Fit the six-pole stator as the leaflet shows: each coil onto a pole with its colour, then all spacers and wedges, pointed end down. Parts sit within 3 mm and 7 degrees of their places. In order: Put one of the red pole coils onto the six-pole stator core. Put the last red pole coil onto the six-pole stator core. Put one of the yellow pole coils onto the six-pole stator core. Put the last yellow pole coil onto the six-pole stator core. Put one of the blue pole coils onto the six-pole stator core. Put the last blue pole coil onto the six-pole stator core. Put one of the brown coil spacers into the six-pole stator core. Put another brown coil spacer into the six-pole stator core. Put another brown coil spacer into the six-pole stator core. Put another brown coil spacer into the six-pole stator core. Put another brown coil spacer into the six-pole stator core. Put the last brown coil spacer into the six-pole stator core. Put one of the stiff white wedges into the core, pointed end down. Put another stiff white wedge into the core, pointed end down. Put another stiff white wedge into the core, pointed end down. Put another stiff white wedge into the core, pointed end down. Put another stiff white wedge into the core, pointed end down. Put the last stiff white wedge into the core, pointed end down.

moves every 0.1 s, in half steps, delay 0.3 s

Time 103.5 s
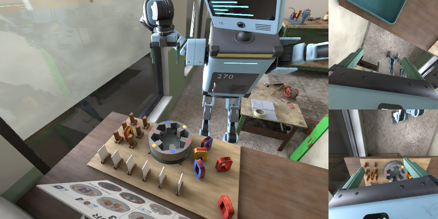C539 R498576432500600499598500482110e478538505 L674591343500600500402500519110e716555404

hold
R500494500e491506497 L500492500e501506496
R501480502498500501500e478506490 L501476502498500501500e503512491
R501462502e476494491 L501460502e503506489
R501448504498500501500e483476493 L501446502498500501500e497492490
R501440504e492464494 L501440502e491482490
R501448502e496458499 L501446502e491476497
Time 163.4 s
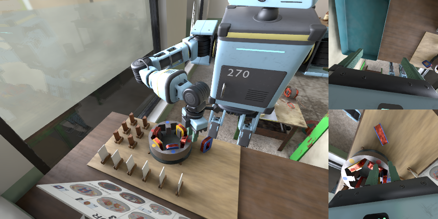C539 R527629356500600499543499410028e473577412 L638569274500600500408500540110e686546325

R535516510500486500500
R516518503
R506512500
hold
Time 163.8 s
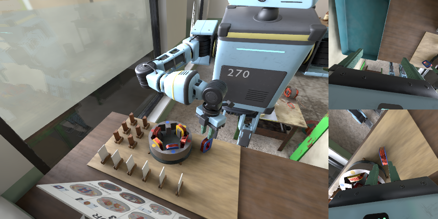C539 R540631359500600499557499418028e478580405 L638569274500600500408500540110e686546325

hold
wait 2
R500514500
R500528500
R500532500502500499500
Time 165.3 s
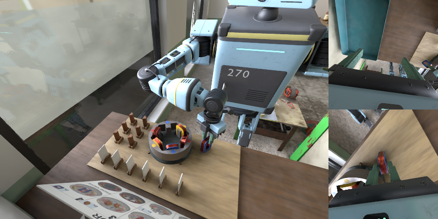C539 R541639359500600500557500418020e479584405 L638569274500600500408500540110e686546325

hold
R500482500
R500460500
R500430500
R498410501
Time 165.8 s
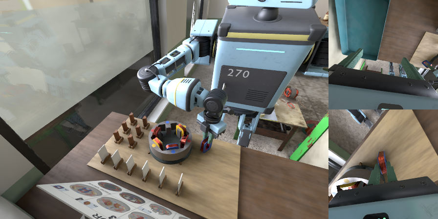C539 R541638359500600500557500418019e479583405 L638569274500600500408500540110e686546325

R492404502
R479414507500506500500
R452442515500516500500
R426468526500524500500
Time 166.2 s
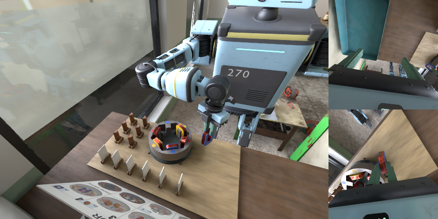C539 R540621360500600500557500418019e477575404 L638568274500600500408500540110e686546325

R408488534500530500500
R400496536500534500500e454488594
R398500537500534500500e461486596
R402500535501534502500
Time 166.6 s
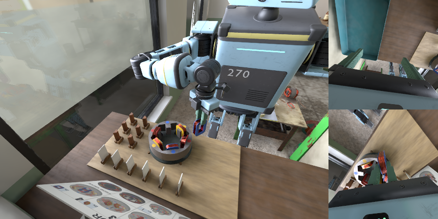C539 R526612365500600499543499410019e470571416 L638569274500600500408500540110e686546325

R412510532501530502500
R427524527500526500500
R452548521500516500500
R476568516500508500500
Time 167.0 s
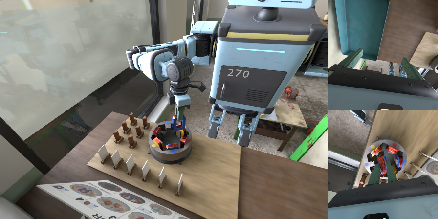C539 R505613372500600499520499402019e463569436 L638569274500600500408500540110e686546325

R491578511
R498574507
R500556506
R501536504
